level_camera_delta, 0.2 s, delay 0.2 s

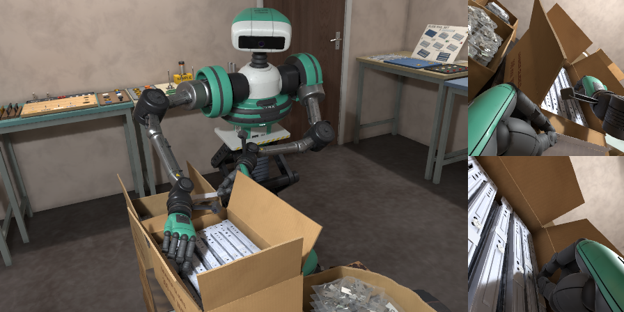R -162 605 728, -21 79 -58, 35 -49 -80, 0, tips 19 55 119, 21 65 127, 6 44 74, -10 41 66, -21 39 60. L -71 560 1016, -80 21 -56, -59 -11 80, 0, tips 15 -43 124, 17 -52 125, 7 -45 63, -10 -43 56, -22 -42 51. Base. Camera 1483, -2 40 92, 100 5 0

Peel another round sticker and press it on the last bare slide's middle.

R500502500t498497501i500497499m500500500l500500499 L500500500500500500500t503476489i505527486r500501501l501500501 B500500500
